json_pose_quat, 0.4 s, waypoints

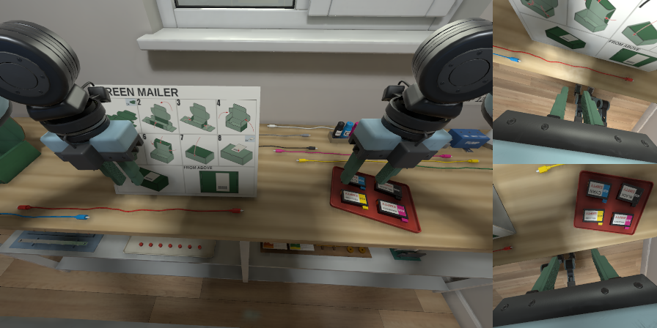R 447 -223 178, 0 0 -100, 2 -100 0, 61. L 427 246 176, 1 -1 -100, 3 -100 1, 26. Base. Camera 222 3 454, 67 3 -74, 4 -100 0
{"right": {"position": [0.447, -0.223, 0.178], "rotation": [0.001, 1.000, 0.011, 0.000], "gripper": 0.061}, "left": {"position": [0.427, 0.246, 0.176], "rotation": [0.004, 1.000, 0.017, 0.003], "gripper": 0.026}, "base": [0.000, 0.000, 0.000]}

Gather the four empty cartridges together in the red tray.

{"right": {"rotation": [0.000, 1.000, 0.011, -0.001]}, "left": {"position": [0.427, 0.246, 0.177]}, "base": [-0.002, -0.029, 0.000]}
